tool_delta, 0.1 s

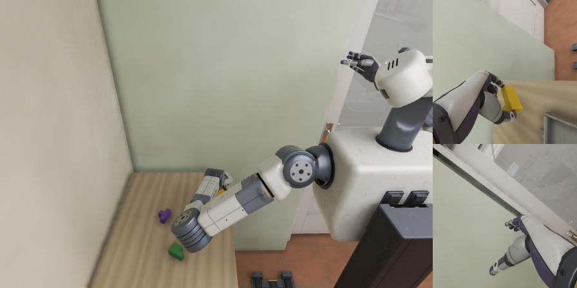R 524 294 1028, -81 -7 58, 58 -2 81, 96, tips 15 -12 123, 21 106 124, 4 106 125, -13 107 122, -28 104 102. L 36 886 895, -29 91 30, -72 0 -69, 40, tips 16 -9 125, 16 -83 126, 6 -45 62, -10 -42 56, -22 -42 51. Camera 984, 1 57 82, 100 -2 0

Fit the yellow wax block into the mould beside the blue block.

R500500500500500500500 L516528493490499480485t501478498i501522497m500500500r500500500l500500500
